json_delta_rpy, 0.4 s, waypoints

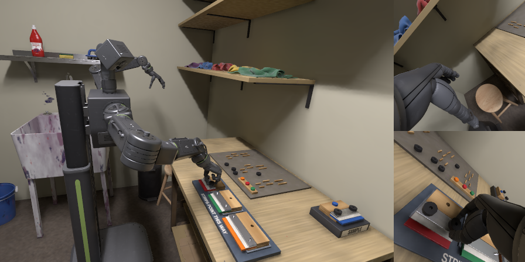R 438 -358 58, 1 0 -100, 99 -17 1, 15, tips 12 19 105, 13 57 106, 6 37 59, -8 34 53, -18 33 47. L 378 448 372, 0 0 -100, -100 0 0, 81, tips 13 10 103, 18 -89 104, 3 -90 105, -11 -90 102, -24 -88 86. Base. Camera 27 -1065 559, 39 87 -31, 92 -40 6

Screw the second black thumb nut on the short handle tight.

{"right": {"position": {"x": -0.4, "y": -0.3, "z": 0.6}, "rotation": {"roll": 0.6, "pitch": -0.1, "yaw": 0.0}, "grip": 0.10, "thumb": {"thumb_x": -15.1, "thumb_y": 5.8, "thumb_z": 0.1}, "index": {"index_x": 15.2, "index_y": -4.8, "index_z": 0.1}, "middle": {"middle_x": 0.0, "middle_y": 0.0, "middle_z": 0.1}, "ring": {"ring_x": 0.0, "ring_y": 0.0, "ring_z": 0.1}, "little": {"little_x": 0.1, "little_y": 0.0, "little_z": 0.0}}, "left": {"position": {"x": 0.1, "y": 0.9, "z": -0.3}, "rotation": {"roll": 0.0, "pitch": -0.1, "yaw": 0.0}}, "base": {"forward": -0.1, "left": 0.0, "turn_left": 0.0}}
